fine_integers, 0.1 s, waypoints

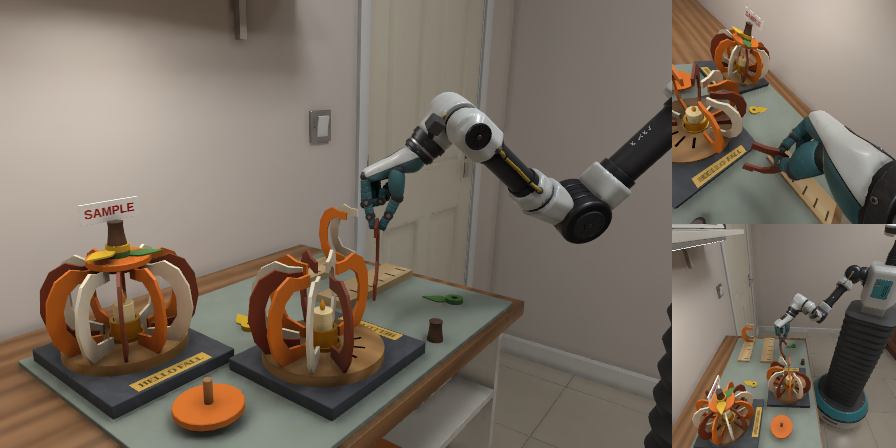R 543 -388 190, 16 11 -98, 81 -58 6, 0, tips 15 37 124, 16 53 126, 6 44 65, -10 42 58, -22 41 53. Base. Camera 929 436 422, -34 -91 -25, -94 35 1
54259,-38821,18974,-27564,-14219,-2974,0,1494,3689,12427,1642,5268,12565,598,4446,6496,-986,4185,5834,-2173,4083,5305,0,0,0

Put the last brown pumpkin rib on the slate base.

54026,-36913,18981,-28434,-12696,-2812,0,1582,4365,12232,1735,4629,12353,598,4445,6483,-1000,4133,5848,-2102,4004,5389,-47,-24,4
